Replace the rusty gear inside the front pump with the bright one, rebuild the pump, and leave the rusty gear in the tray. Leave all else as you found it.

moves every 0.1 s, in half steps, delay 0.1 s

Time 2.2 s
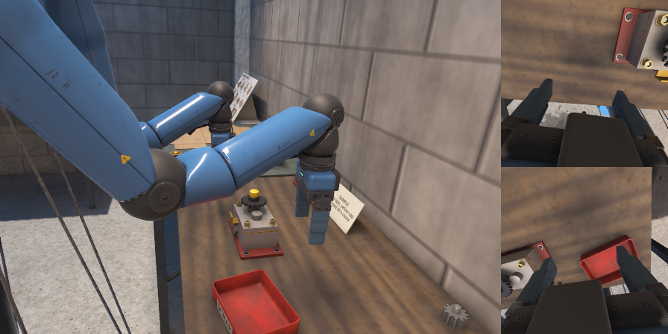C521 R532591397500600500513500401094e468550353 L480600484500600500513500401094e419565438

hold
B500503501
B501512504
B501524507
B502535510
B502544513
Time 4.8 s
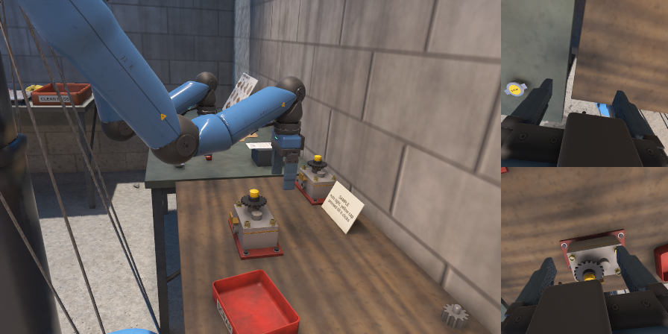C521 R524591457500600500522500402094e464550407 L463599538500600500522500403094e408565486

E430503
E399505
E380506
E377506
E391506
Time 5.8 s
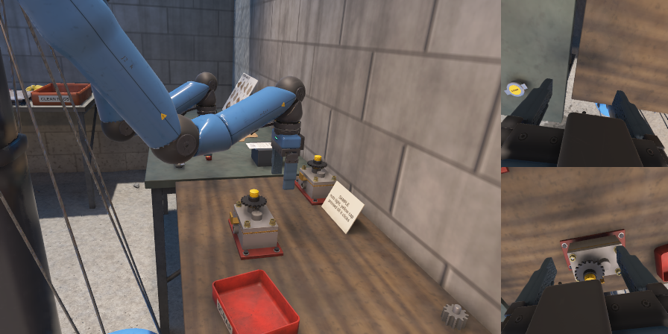C521 R524591457500600500522500402094e464550407 L463600538500600500522500403094e408565486

hold
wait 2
R516496485501502496500 L505488497503500495500
R534494467500504492460 L510476494507500489500
R555490449500504490460 L512468491509500488500
R571484434501504488460 L516462491509500486500
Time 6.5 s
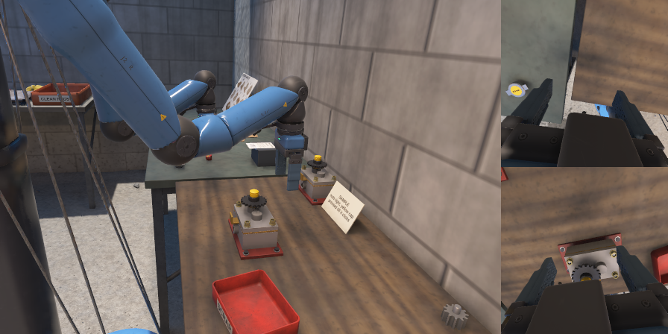C521 R527591454503600500521499402094e465550406 L464597538504600503522502403094e407565485

R576480429501504488500 L518458492510500482500
R576478427500506490500 L519456490513500480500
R578478428500506490460 L519454490513500480500
R576476429500504490464 L519452490513500480500
R576474429500504490500 L519454488513500480500
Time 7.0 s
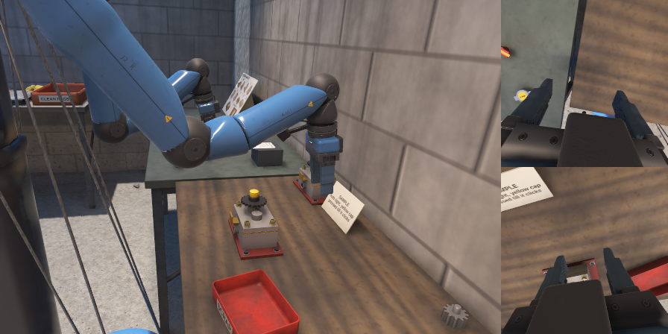C521 R548586435513599501516499401050e472549399 L469585535520597514523509403094e403566482

R576474429501504488500 L519454490513500480500
R576474429501504488500 L516456491510500482500
R576474429501504488500 L516460491510500484500
R576474429500504490500 L514466491
R576474429500506490500 L510474492503500497500
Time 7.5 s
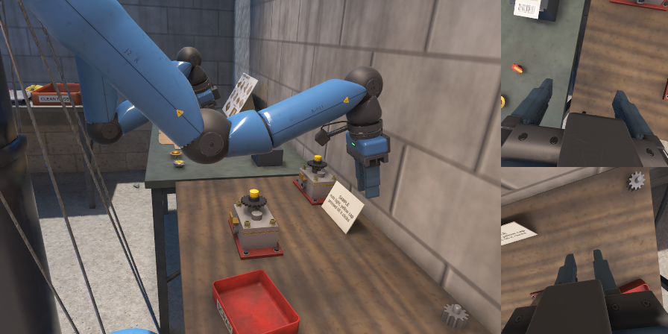C521 R569579415523597501512498401028e482543392 L474573533537590524525515404094e400566479

R575474431503506488500 L505486497
R576472429503504488500 L500494500
R576472429500504490500
R574474429500504490500
R573476431503504488500
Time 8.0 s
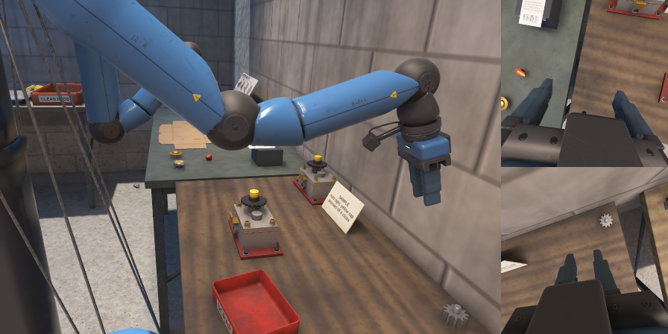C521 R590572396532595501508498400028e494533384 L475569532538589525526516405094e401566480

R571480434503504488500
R557490448503504488500
R539498466502504490500
R518502484499502494500
hold
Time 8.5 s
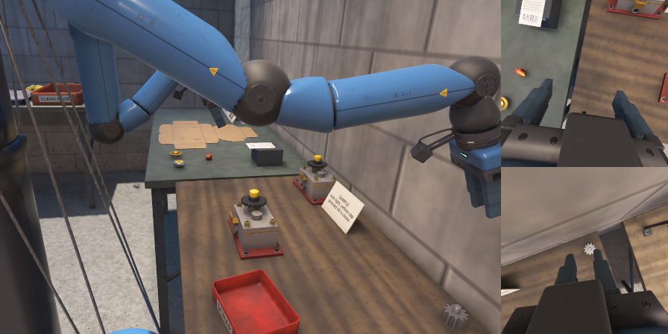C521 R607568380541591502504500400028e503521377 L475570532538589525526516405094e401566480

R498500501500500498500
hold
hold
L500500500
R500506500e500506502 L500506500e500506500
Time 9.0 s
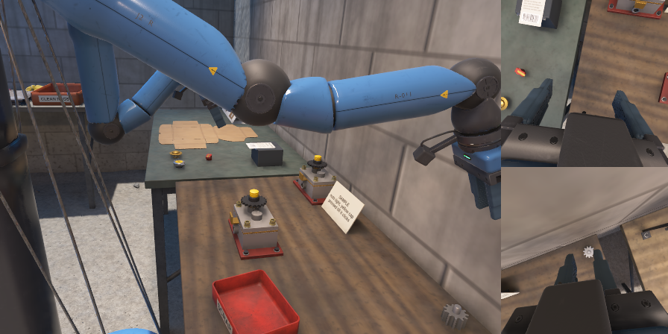C521 R607568379542591502504500400028e503521376 L475570532538589525526516405094e401566480

R500516502e502516500 L500516500e500518500
R500528502e502528500 L500528500e502530500
R500538500e500538500 L500538500e500538500
R500548500e500542500 L500548500e497542497
R500550500e500542500 L500550500e495542497
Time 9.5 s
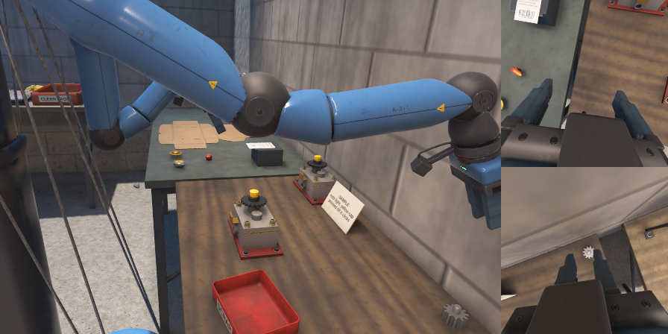C521 R607574380542591502504500400028e503527376 L475576532538589525526516405094e401572480

R500546500e500540500 L500546500e497540497
R498538500e500540500 L500538500e500540500
R498536500e500540500 L498538500e502540500
R500538500e500540500 L498540500e500542500
R500540500e502540500 L500540500e500542500
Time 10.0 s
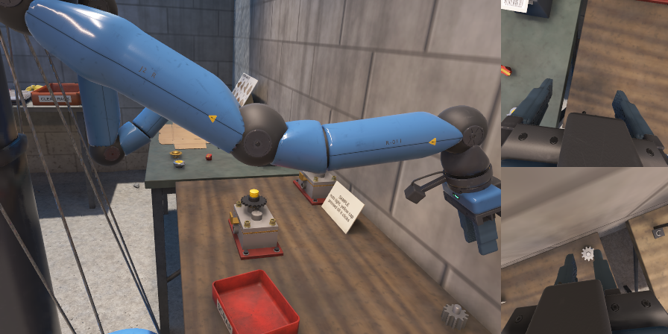C521 R607587380542591502504500400028e503539376 L475588532538589525526516405094e400583479

R500540500e500540500 L500540500e502540500
R500540500e500540500 L500540500e500540500
R500540500e500540500 L500540500e502540500
R500536500e500540500 L500538500e501540502
R500536500e500540500 L500538500e502540500
